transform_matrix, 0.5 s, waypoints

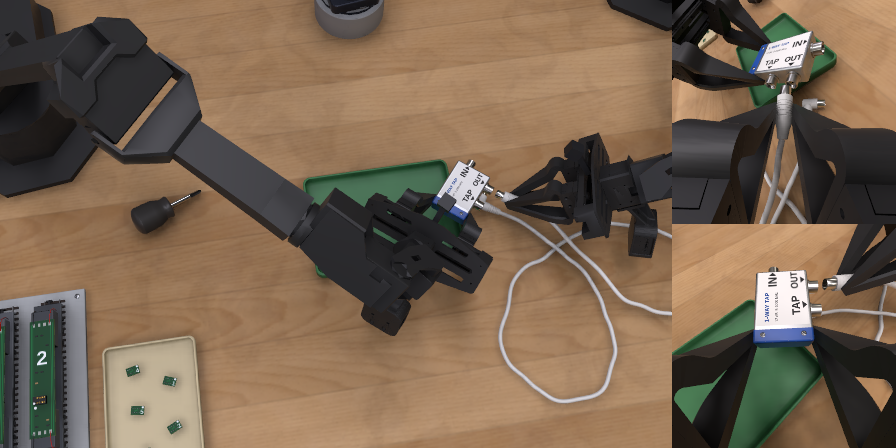R 360 17 56, -49 58 -65, 75 66 2, 44. L 373 100 62, -22 -79 -57, -76 51 -42, 12. Camera 647 -209 863, -36 11 -93, 28 96 0
right matrix: -0.439 0.750 -0.495 0.360 0.473 0.661 0.582 0.017 0.764 0.022 -0.645 0.056; gripper: 0.044
left matrix: -0.618 -0.755 -0.217 0.373 -0.340 0.506 -0.793 0.100 0.709 -0.416 -0.570 0.062; gripper: 0.012

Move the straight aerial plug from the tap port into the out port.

right matrix: -0.438 0.752 -0.492 0.360 0.474 0.659 0.584 0.017 0.764 0.023 -0.645 0.056; gripper: 0.040
left matrix: -0.628 -0.752 -0.201 0.372 -0.355 0.507 -0.786 0.098 0.693 -0.422 -0.585 0.061; gripper: 0.008
